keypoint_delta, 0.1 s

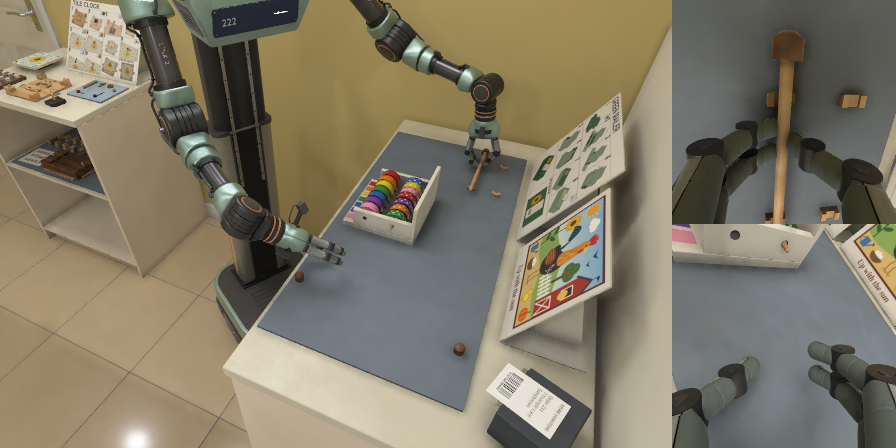R -12 726 728, 77 62 16, 54 -49 -68, 41, tips 0 -29 145, 12 28 147, -12 29 147. L 451 748 1155, 13 99 -6, 90 -14 -42, 3, tips 0 9 145, 12 -11 146, -12 -11 146. Base. Camera 782, 0 66 76, 100 0 0

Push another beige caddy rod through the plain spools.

R499500500499502503503497497t500500500i500500500m500500500 L490487499492502501500500498t500476486i500520490m500521490 B500500500
